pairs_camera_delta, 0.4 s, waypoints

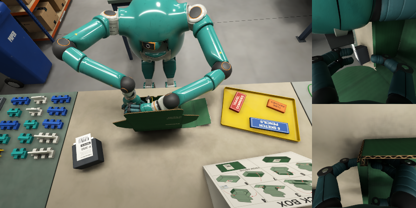R -121 37 864, 3 52 85, 100 -6 1, 23, tips 0 -18 128, 12 22 131, -12 22 130. L -132 70 752, -85 35 39, 52 53 67, 36, tips 0 23 125, 12 -31 131, -12 -30 130. Base. Camera 785, -9 -45 -89

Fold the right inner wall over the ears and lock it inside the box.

R: position x=+1 y=+0 z=+1 rotation rx=+0.3 ry=-0.3 rz=+0.0 grip=+41 thumb thumb_x=+0 thumb_y=-23 thumb_z=+13 index index_x=+0 index_y=+19 index_z=+12 middle middle_x=+0 middle_y=+19 middle_z=+13 | L: position x=+0 y=+3 z=+10 rotation rx=+0.8 ry=+0.4 rz=+0.5 grip=+14 thumb thumb_x=+0 thumb_y=+15 thumb_z=+6 index index_x=+0 index_y=+1 index_z=+0 middle middle_x=+0 middle_y=+0 middle_z=+0 | base forward=+0 left=+0 turn_left=+0.0
